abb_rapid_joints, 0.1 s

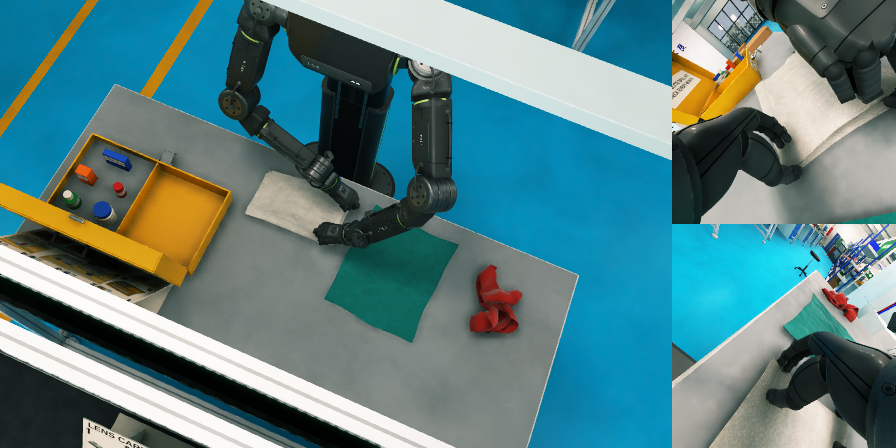R joints 25 12 -88 84 37 -40 -18, 245 111 14, 0 -4 -100, -4 100 -4, 32, tips 13 17 104, 20 62 105, 5 61 105, -8 34 55, -17 33 50. L joints 67 28 -140 80 27 12 30, 373 113 14, 0 -4 -100, -4 100 -4, 32, tips 13 -17 104, 20 -61 105, 5 -62 105, -8 -34 56, -18 -33 50. Torso joints 915. Base. Camera 1054 310 1894, -36 -10 -93, -40 92 6
T_ROB_R: MoveAbsJ [25.2,12.2,-88.2,83.9,37.1,-40.4,-17.7], vmax, fine, tool0;
T_ROB_R: g_MoveTo 31.8;
T_ROB_R: Set_thumb [12.6,17.2,104.5];
T_ROB_R: Set_index [19.7,61.8,105.1];
T_ROB_R: Set_middle [5.4,61.5,105.2];
T_ROB_R: Set_ring [-8.4,33.7,55.4];
T_ROB_R: Set_little [-17.4,32.8,50.0];
T_ROB_L: MoveAbsJ [67.4,28.1,-140.3,80.0,27.3,11.9,29.5], vmax, fine, tool0;
T_ROB_L: g_MoveTo 32.1;
T_ROB_L: Set_thumb [12.8,-16.8,104.5];
T_ROB_L: Set_index [19.9,-61.5,105.2];
T_ROB_L: Set_middle [5.2,-61.5,105.2];
T_ROB_L: Set_ring [-8.4,-34.0,55.7];
T_ROB_L: Set_little [-18.1,-33.0,49.9];
Set_torso [915.4];
Set_base [0.0,0.0,0.0];

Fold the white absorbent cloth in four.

T_ROB_R: MoveAbsJ [25.1,12.0,-88.3,83.1,37.4,-39.8,-18.1], vmax, fine, tool0;
T_ROB_R: g_MoveTo 32.0;
T_ROB_R: Set_thumb [12.5,17.1,104.5];
T_ROB_R: Set_index [19.8,62.3,105.1];
T_ROB_R: Set_middle [5.4,61.4,105.3];
T_ROB_R: Set_ring [-8.4,33.6,55.4];
T_ROB_R: Set_little [-17.9,32.9,49.5];
T_ROB_L: MoveAbsJ [66.9,27.8,-140.1,79.2,27.3,12.2,29.5], vmax, fine, tool0;
T_ROB_L: g_MoveTo 31.9;
T_ROB_L: Set_thumb [12.7,-17.1,104.4];
T_ROB_L: Set_index [19.9,-61.4,105.2];
T_ROB_L: Set_middle [5.3,-61.9,105.3];
T_ROB_L: Set_ring [-8.5,-34.2,55.7];
T_ROB_L: Set_little [-17.5,-33.1,49.3];
Set_base [0.0,-0.1,0.0];
